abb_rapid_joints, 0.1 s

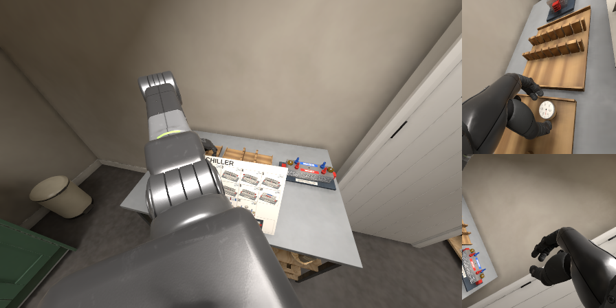R joints 100 44 -69 95 -52 46 133, 479 -29 583, 39 55 -74, -9 82 56, 14, tips 15 32 124, 24 61 126, 6 61 125, -10 40 66, -21 39 60. L joints 2 100 -87 71 54 42 46, 139 697 70, 0 0 -100, -100 -1 0, 50, tips 15 -14 124, 24 -79 125, 6 -79 125, -10 -40 66, -21 -39 59. Torso joints 366. Base. Head 67 44. Camera 24 78 701, 27 66 -70, 92 -39 0
T_ROB_R: MoveAbsJ [99.9,43.5,-69.1,94.7,-52.4,45.8,132.5], vmax, fine, tool0;
T_ROB_R: g_MoveTo 13.8;
T_ROB_R: Set_thumb [15.3,32.4,124.4];
T_ROB_R: Set_index [24.2,60.9,125.8];
T_ROB_R: Set_middle [6.2,61.5,125.0];
T_ROB_R: Set_ring [-9.9,40.5,65.9];
T_ROB_R: Set_little [-21.0,38.8,59.8];
T_ROB_L: MoveAbsJ [1.7,99.7,-86.7,71.4,53.8,41.7,45.5], vmax, fine, tool0;
T_ROB_L: g_MoveTo 49.6;
T_ROB_L: Set_thumb [14.9,-14.4,124.3];
T_ROB_L: Set_index [23.7,-78.9,125.4];
T_ROB_L: Set_middle [6.4,-79.2,125.2];
T_ROB_L: Set_ring [-10.1,-40.4,66.3];
T_ROB_L: Set_little [-21.0,-39.1,59.4];
Set_torso [365.6];
Set_base [0.0,0.0,0.0];
Set_head [67.1,44.4];

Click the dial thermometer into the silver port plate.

T_ROB_R: Set_thumb [15.3,32.5,124.4];
T_ROB_R: Set_ring [-10.0,40.7,66.1];
T_ROB_R: Set_little [-20.7,38.8,59.8];
T_ROB_L: MoveAbsJ [1.9,99.5,-86.8,71.3,54.1,41.5,45.1], vmax, fine, tool0;
T_ROB_L: g_MoveTo 49.7;
T_ROB_L: Set_thumb [14.8,-14.6,124.3];
T_ROB_L: Set_index [23.6,-78.5,125.4];
T_ROB_L: Set_middle [6.5,-79.3,125.1];
T_ROB_L: Set_ring [-10.1,-40.4,66.5];
T_ROB_L: Set_little [-21.5,-38.7,59.6];
